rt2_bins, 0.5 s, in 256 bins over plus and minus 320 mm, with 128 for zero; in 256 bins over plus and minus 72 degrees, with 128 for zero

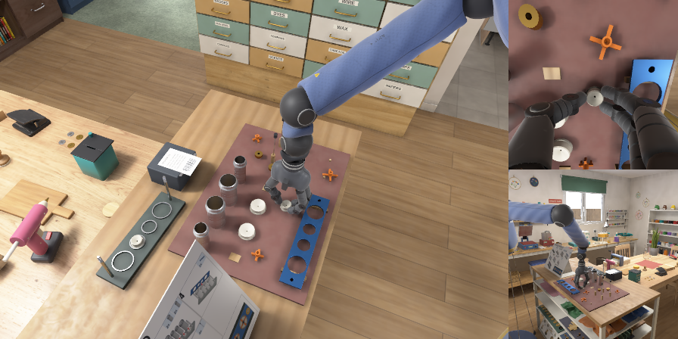R 671 -306 35, 1 1 -100, -96 -27 -1, 23, tips 0 -23 177, 15 22 178, -15 22 178. Base. Camera 366 212 909, 41 -49 -77, -75 -66 2

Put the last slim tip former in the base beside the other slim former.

0 128 128 128 128 128 128 245 128 131 127 128 125 127 128 126 127 128 128 128
